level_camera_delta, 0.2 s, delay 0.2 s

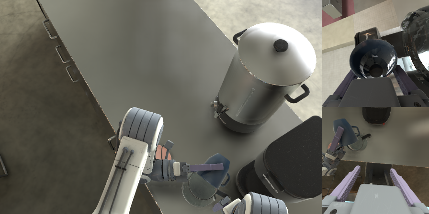R 177 736 41, 0 100 0, 52 0 -85, 80. L 198 877 217, 99 -16 1, 15 97 19, 74. Camera 1084, 2 90 44, 100 -2 0

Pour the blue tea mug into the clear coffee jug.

R500500500 L500500500500500500490
